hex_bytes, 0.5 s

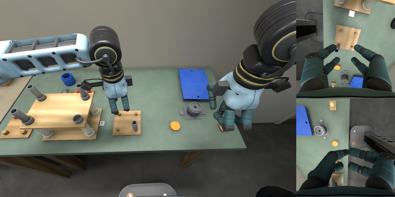R 189 314 180, 0 100 0, 4 0 -100, 0, tips 1 1 132, 19 13 105, -19 13 106, -19 -13 106. L -95 390 267, 0 100 0, -21 0 98, 40, tips 19 27 131, 19 -30 131, -19 -23 131, -19 23 131. Base. Camera 555, 0 80 60, 100 0 0

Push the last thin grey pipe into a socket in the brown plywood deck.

806801801800800800FFF80080080080080080080080080080080080061E6B79CC808802971D2D8007CC7F78008487E88008607E480079F7E5800800800
